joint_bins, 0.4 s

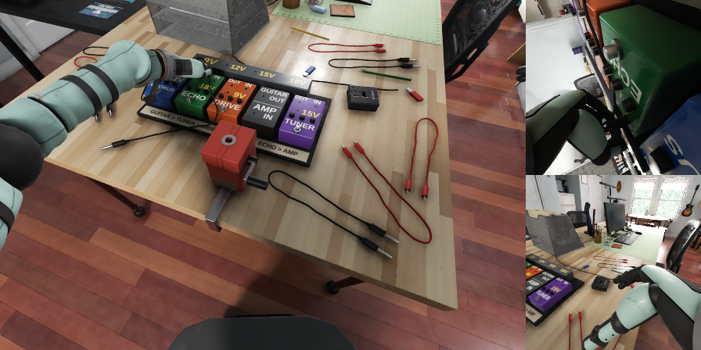R joints 97 131 -80 124 -67 44 -153, 440 -374 270, 18 62 -76, 96 -27 0, 81, tips 13 -10 103, 18 89 104, 3 90 105. L joints 82 41 -65 47 138 -31 -118, 793 154 77, 85 -3 -52, 4 100 0, 1, tips 14 -29 89, 15 -48 92, 5 -38 52. Torso joints 163. Base. Head -1 44. Camera 191 -5 473, 54 -2 -84, -2 -100 0

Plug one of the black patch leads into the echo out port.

128 129 128 128 128 128 128 255 128 128 128 128 128 128 128 128 128 130 132 125 134 125 131 134 0 128 128 128 128 128 128 128 128 128 128 128 128 128 128 128
